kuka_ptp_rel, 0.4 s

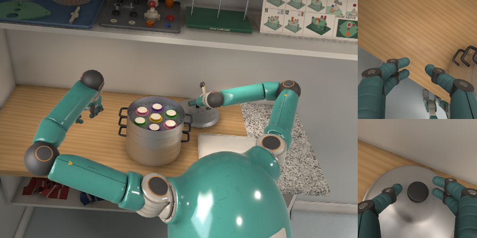R joints 117 82 -97 119 -142 67 -7, 633 -304 87, 78 -22 -59, -13 -97 19, 52, tips 0 -35 146, 12 34 146, -12 34 146. L joints 130 90 -74 110 -83 89 -39, 527 280 239, 42 0 -91, -1 -100 0, 26, tips 0 22 146, 12 -21 147, -12 -21 147. Torso joints 390. Base. Camera -539 596 1097, 65 -45 -61, -50 -86 10

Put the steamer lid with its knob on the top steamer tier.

R: PTP_REL {A1 -1.09, A2 -0.21, A3 -0.07, A4 1.19, A5 -4.18, A6 1.10, A7 2.65}
R: GRIP(47.9)
R: SET_thumb({thumb_x 0.0, thumb_y 4.5, thumb_z 0.0})
R: SET_index({index_x 0.0, index_y -4.5, index_z 0.0})
R: SET_middle({middle_x 0.0, middle_y -4.9, middle_z 0.0})
L: GRIP(26.2)
